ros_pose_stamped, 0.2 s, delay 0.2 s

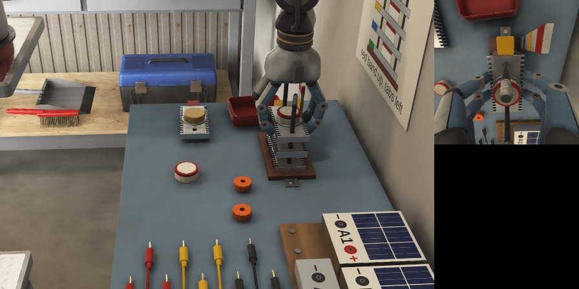R 828 -190 923, 1 0 -100, 100 1 1, 50, tips 18 -33 146, 18 33 146, -18 33 146, -18 -33 146. Camera 630 -1082 1455, 7 84 -54, 100 -7 1
pose: {position: {x: 0.8285, y: -0.1896, z: 0.9233}, orientation: {x: 0.705, y: 0.709, z: 0.003, w: 0.002}}
gripper: {position: 0.0495}
thumb: {thumb_x: 0.0181, thumb_y: -0.0327, thumb_z: 0.1460}
index: {index_x: 0.0184, index_y: 0.0328, index_z: 0.1461}
middle: {middle_x: -0.0184, middle_y: 0.0329, middle_z: 0.1460}
ring: {ring_x: -0.0184, ring_y: -0.0327, ring_z: 0.1461}

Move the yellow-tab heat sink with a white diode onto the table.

pose: {position: {x: 0.8284, y: -0.1896, z: 0.9604}, orientation: {x: 0.705, y: 0.709, z: 0.003, w: 0.003}}
gripper: {position: 0.0344}
thumb: {thumb_x: 0.0181, thumb_y: -0.0048, thumb_z: 0.1363}
index: {index_x: 0.0184, index_y: -0.0066, index_z: 0.1303}
middle: {middle_x: -0.0184, middle_y: -0.0066, middle_z: 0.1302}
ring: {ring_x: -0.0184, ring_y: 0.0072, ring_z: 0.1294}
